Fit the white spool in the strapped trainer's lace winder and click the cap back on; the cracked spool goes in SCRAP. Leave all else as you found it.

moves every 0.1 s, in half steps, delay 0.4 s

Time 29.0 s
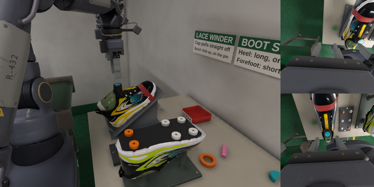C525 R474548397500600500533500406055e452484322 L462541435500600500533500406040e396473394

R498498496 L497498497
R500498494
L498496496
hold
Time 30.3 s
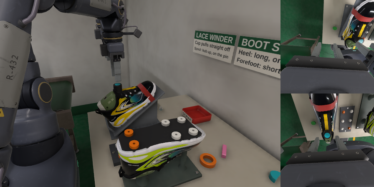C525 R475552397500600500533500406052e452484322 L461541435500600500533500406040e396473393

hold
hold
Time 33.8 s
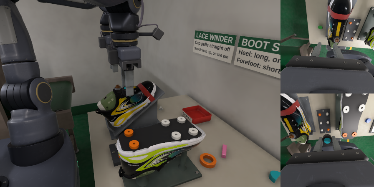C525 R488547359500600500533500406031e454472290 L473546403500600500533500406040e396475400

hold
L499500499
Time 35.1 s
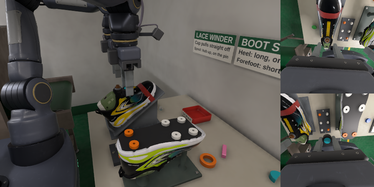C525 R488547359500600500533500406031e454472291 L475548397500600500533500406040e399479410

L498524496
L499514499
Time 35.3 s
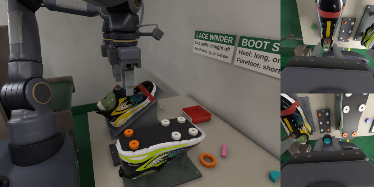C525 R488547359500600500533500406031e454472291 L475552397500600500533500406039e399479411

hold
hold
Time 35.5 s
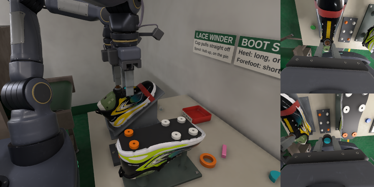C525 R488547359500600500533500406031e454472291 L475556397500600500533500406028e400480413

L498498496500500500481
hold
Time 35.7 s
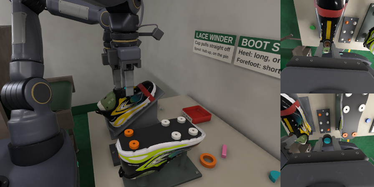C525 R488547359500600500533500406031e454472291 L475558397500600500533500406028e401481415

hold
hold
hold
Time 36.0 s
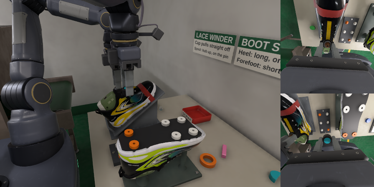C525 R488547359500600500533500406031e454472291 L475559397500600500533500406028e401481415

hold
hold
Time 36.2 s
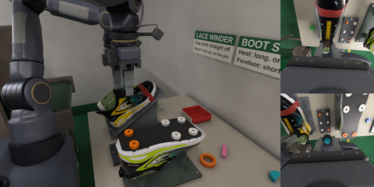C525 R488547359500600500533500406031e454472291 L475559397500600500533500406028e401481415

L499498499500500500496
hold
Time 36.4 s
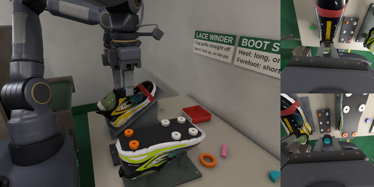C525 R488547359500600500533500406031e454472291 L475559397500600500533500406013e401481415

hold
L499484499
L500466500
L506446500e497496492
L520438502e512508514
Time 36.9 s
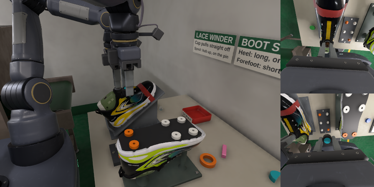C525 R488547359500600500533500406031e454472291 L475559397500600500533500406012e401481415

L554454513501500499500e554532556
L587480521501500496500e593552576
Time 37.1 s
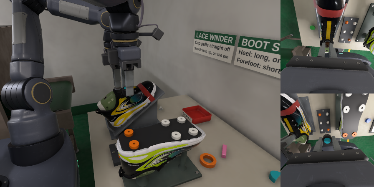C525 R488547359500600500533500406031e454472291 L475556397500600500533500406012e400480413

R500500500 L604498524e608554560
L608502525503500497500e610552538
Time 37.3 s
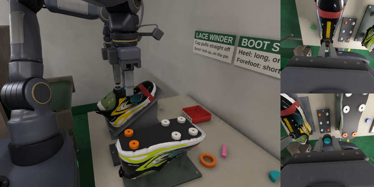C525 R488547359500600500533500406031e454472291 L476552397500600500533500406012e400480413

R497498497 L604506524504500496500e601546521
L604514524503500494500e595546510
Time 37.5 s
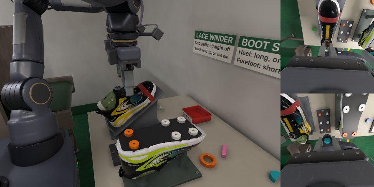C525 R488547359500600500533500406031e454472291 L481546399501600500533500406012e405483418

L603524522e592548501
L600534522501500496500e585550495
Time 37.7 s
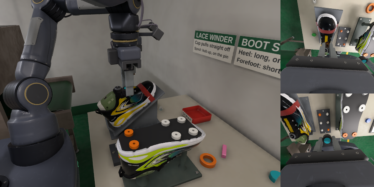C525 R488547360500600500533500406031e454472291 L492546402501600500533499406012e417489425

L594546523503500494500e578550491
L587556521e570550489
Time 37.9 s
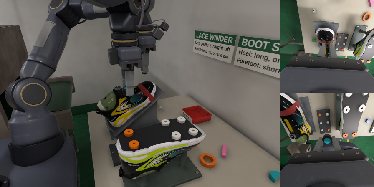C525 R488547360500600500533500406031e454472291 L504547405502600501533500406012e428494428

L581566522503500494500e568554489
L578574519503500494500
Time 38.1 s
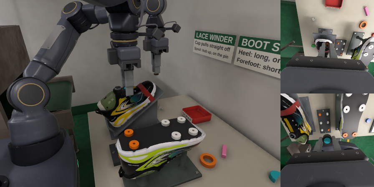C525 R488547360500600500533500406031e454472291 L515549407503600501533500406012e439500428

L573578519503500494500
L571578518
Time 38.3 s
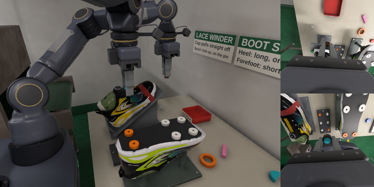C525 R488547360500600500533500406031e454472291 L526554410504600501533500406012e447505427

L570578516501502496500
L570578516503500494500
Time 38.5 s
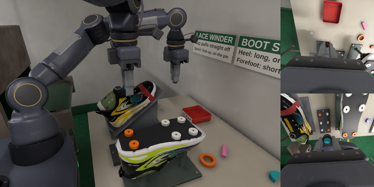C525 R488547360500600500533500406031e454472291 L535561412505600502533500406012e455511426

L557562515503500494500
L541546511
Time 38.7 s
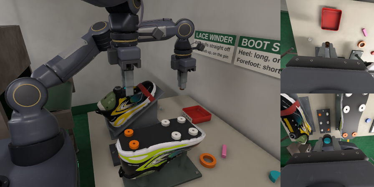C525 R488547360500600500533500406031e454472291 L543570414507600503533500406012e461517424

L521522506
hold
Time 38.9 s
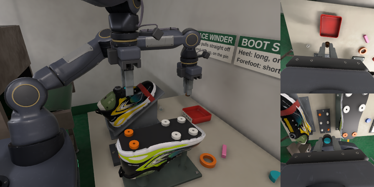C525 R488547360500600500533500406031e454472291 L550579416507600503533500406012e468524420

hold
L497498500
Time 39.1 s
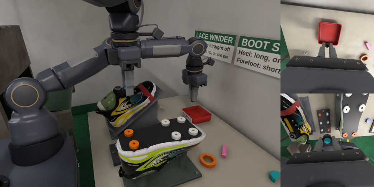C525 R488547360500600500533500406031e454472291 L557586418509600503533500406012e473530416

hold
hold
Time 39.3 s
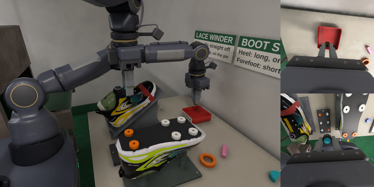C525 R488547360500600500533500406031e454472291 L560589418509599504533500406012e476533414

L501522496
L504546493
